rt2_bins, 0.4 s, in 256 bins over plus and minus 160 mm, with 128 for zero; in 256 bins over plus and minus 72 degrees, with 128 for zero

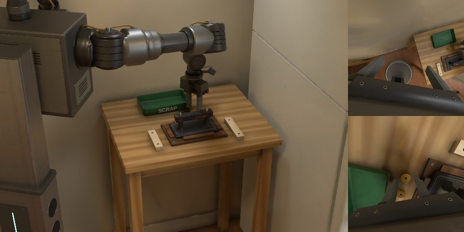R 536 -427 839, 0 -1 -100, -52 -85 1, 43. L 337 19 1171, 34 0 -94, 1 -100 0, 110. Base. Camera -1361 -798 1930, 84 20 -51, 23 -97 -1

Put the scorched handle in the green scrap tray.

0 118 124 193 128 127 107 142 128 128 128 128 128 128 0 128 128 128
